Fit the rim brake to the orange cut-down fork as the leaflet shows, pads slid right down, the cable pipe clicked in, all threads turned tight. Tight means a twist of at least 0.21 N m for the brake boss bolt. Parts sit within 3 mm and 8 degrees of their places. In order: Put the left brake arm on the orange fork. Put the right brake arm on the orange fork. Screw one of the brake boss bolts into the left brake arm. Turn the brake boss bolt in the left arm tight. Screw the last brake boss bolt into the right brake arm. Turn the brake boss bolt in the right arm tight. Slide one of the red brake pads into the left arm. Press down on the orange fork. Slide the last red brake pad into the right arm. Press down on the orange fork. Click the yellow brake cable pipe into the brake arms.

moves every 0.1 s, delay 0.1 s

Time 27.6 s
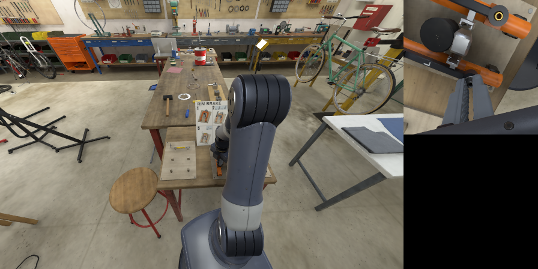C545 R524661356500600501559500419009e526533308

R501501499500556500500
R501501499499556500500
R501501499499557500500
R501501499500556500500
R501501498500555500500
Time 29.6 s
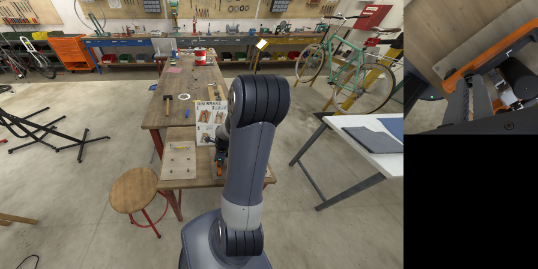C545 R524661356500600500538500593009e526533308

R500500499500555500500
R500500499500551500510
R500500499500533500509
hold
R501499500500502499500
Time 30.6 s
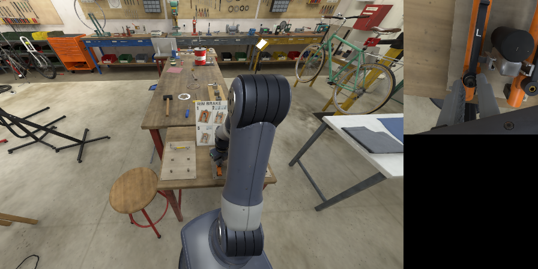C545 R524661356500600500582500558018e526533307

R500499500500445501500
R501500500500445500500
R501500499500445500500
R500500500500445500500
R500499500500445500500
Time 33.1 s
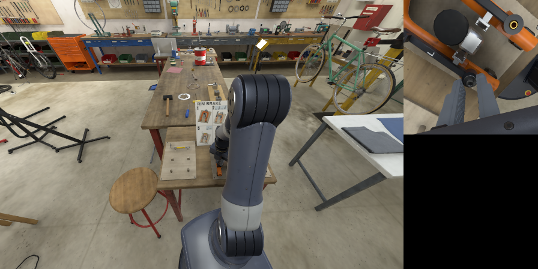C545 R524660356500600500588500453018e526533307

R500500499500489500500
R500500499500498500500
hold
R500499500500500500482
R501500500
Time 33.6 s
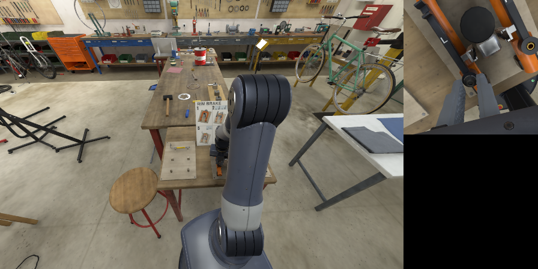C545 R524660356500600500598500480018e526533307

hold
hold
R500500500500504500500
R500500500500523500500
R500500500500544500500
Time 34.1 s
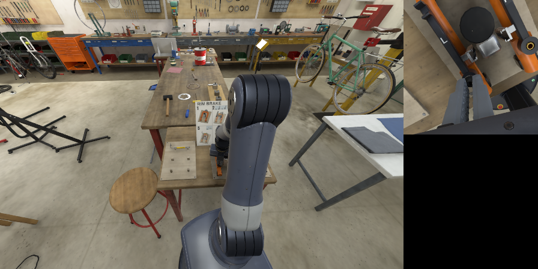C545 R524660356500600500598500478009e526533307

R501500500500554500500
R501500500500556499500
R501500499500555499500
R501500499500555499500
R501500499500555500500
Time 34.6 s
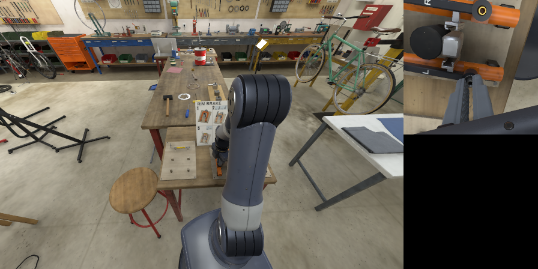C545 R524660356500600500540500408009e526533307

R501500499500555500500
R501500499500556500500
R501500498499556499500
R501500498499556500500
R501500498500556500500
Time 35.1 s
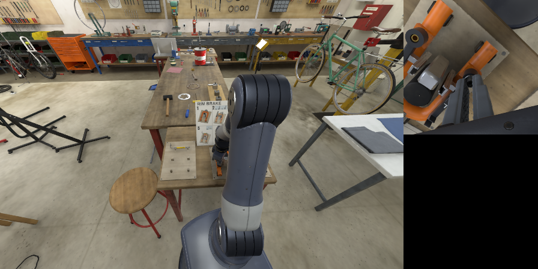C545 R524660356500600501442501418009e526533307

R501500498500555500500
R501500498499555500500
R501500498499556500500
R501500498499555500500
R500500498499555500500
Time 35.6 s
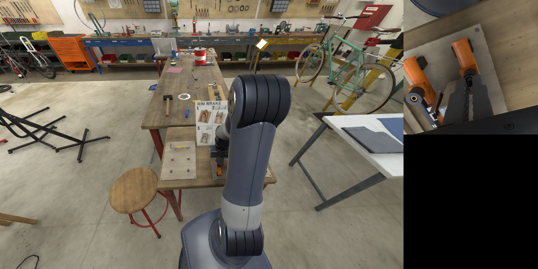C545 R524660356500600501400500509009e526533307

R500500498500554500500
R500500498500555500500
R500500498499556500500
R500501498499556500500
R500501498500556500500
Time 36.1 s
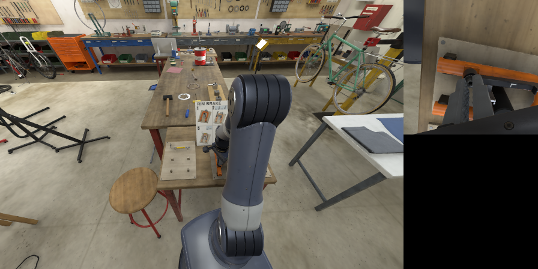C545 R524660356500600500457500590009e526533307

R500501498500555500500
R500501499499554500500
R500501499499556500500
R500501499500556500500
R500501499500556500500
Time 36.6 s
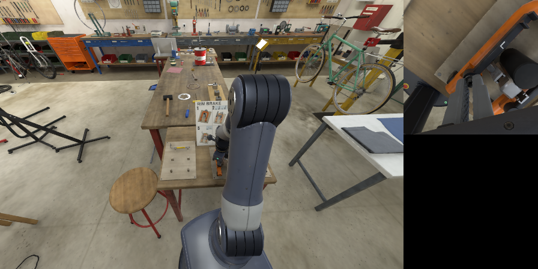C545 R524661356500600500556500583009e526533308

R500501499500552500510
R500501499500533500500
hold
hold
R500499500500496500500
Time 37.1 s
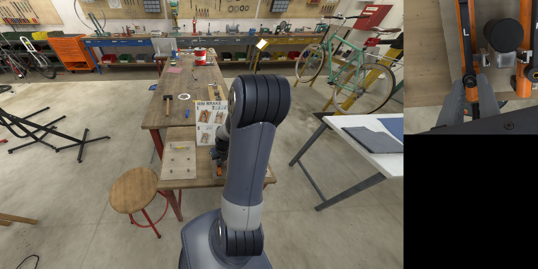C545 R524661356500600500596500526019e526533308

R500499500500477500500
R500499500500456500500
R500500500500446500500
R501500500500444500500
R501500499500446500500
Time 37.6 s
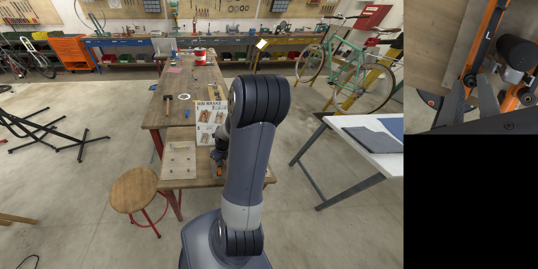C545 R524661356500600500568500573019e526533308

R500499499500445500500
R500499500500444501500
R500500500500445501500
R501500500500446500500
R500500499500444500500
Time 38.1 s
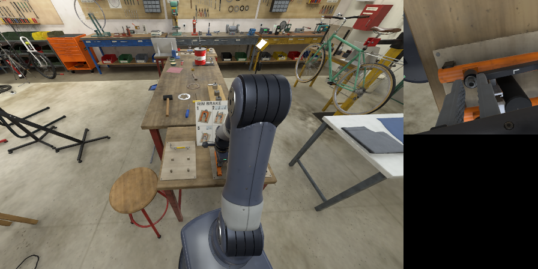C545 R524661356500600500473500596019e526533308

R500500499500445500500
R500500500500445500500
R501499500500444500500
R501499499500445500500
R500500499500445500500
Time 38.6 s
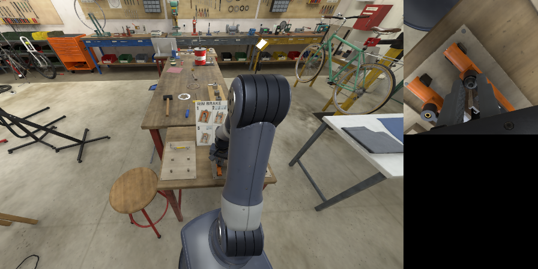C545 R524661356500600500403500525019e526533308

R500500500499445500500
R500500500499446500500
R501500500500444500500
R501499499500445501500
R500499499500444501500
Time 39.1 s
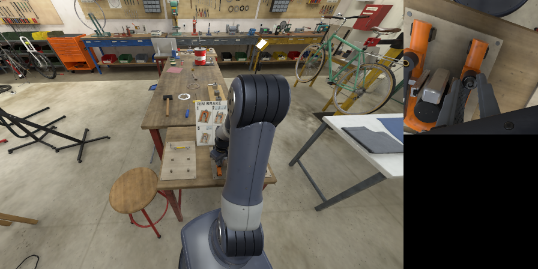C545 R524661356501600500428501430019e526533308

R500500500500445500500
R500500500500445500500
R500500500500445500500
R501499500500444501500
R501499500500445501500
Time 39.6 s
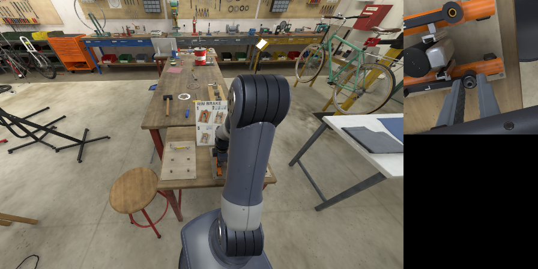C545 R524661356501600500524500403019e526533308

R500500500500445500500
R500500499501445500500
R500500499500448501500
R501499499500466500500
hold
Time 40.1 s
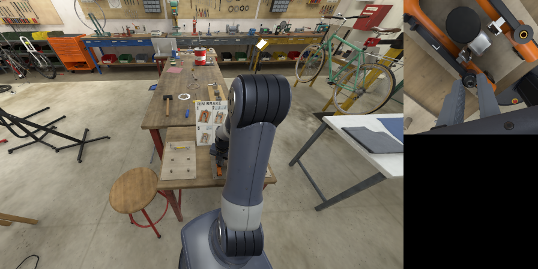C545 R524661356500600500595500469019e526533308

R500500500
R500500500
R500500500500500500482
hold
hold
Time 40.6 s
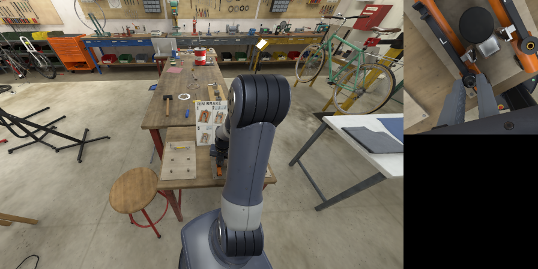C545 R524661356501600500598499479012e526533308

hold
R501500500500504501500
R501500500500523500500
R501500500500544500500
R501500500500553500500
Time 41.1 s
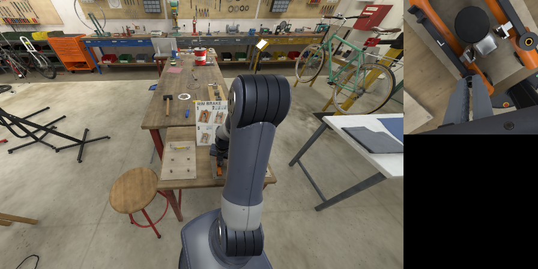C545 R524661356500600500594500465008e526533308

R501500499500556499500
R501500499500554499500
R501500499500556499500
R501500499500556500500
R501500499500556500500
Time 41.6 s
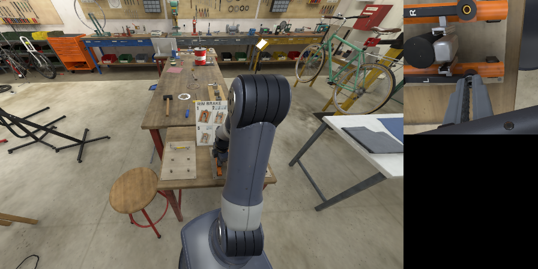C545 R524661356500600501520501402008e526533308

R501500499500555500500
R501500498499555500500
R501500498499555500500
R501500498499555499500
R501500498499556499500
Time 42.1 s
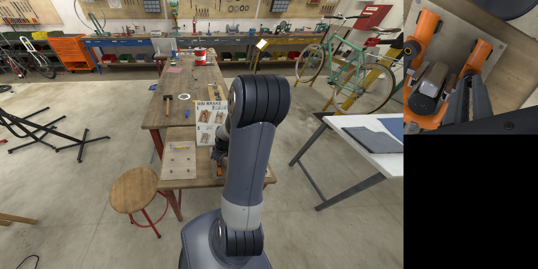C545 R524661356500600501426500432008e526533308

R501500498500556500500
R501500498500555500500
R501500498499555500500
R500500498499554500500
R500500498500555500500
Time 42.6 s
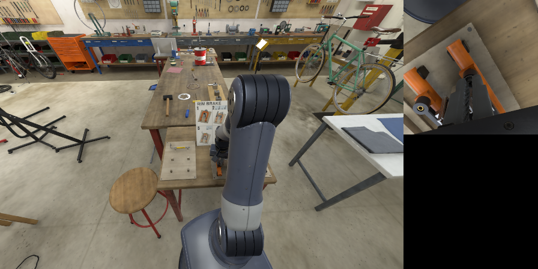C545 R524661356500600501404500529008e526533308

R500500498500556500500
R500500498500555500500
R500500498499555500500
R500500498499556500500
R500500498500556500500
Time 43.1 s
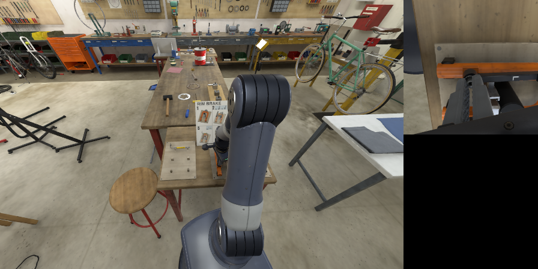C545 R524661356500600500476500597008e526533308

R500500499500555500500
R500500499500555500500
R500500499500555500500
R500500499500556500500
R500500499500551500510
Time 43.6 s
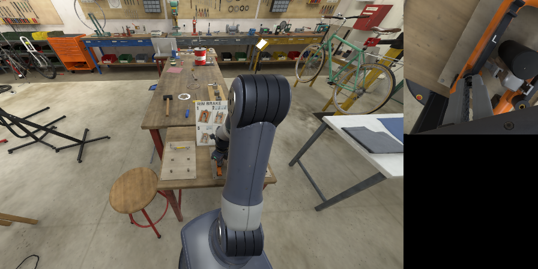C545 R524661356500600500572500570008e526533308

R500500499500533500500
hold
R500500500500502500500
R500500500500496500500
R500500500500476500500
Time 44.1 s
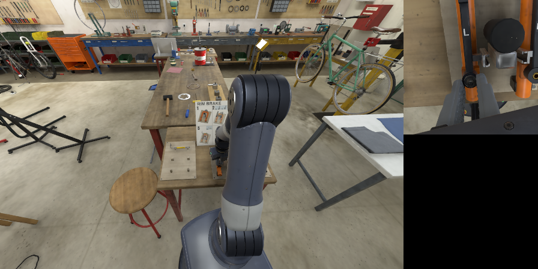C545 R524661356500600501596500527018e526533308

R500499500500456500500
R501499500500447500500
R501500499500446500500
R500500499500444500500
R500500500499445500500
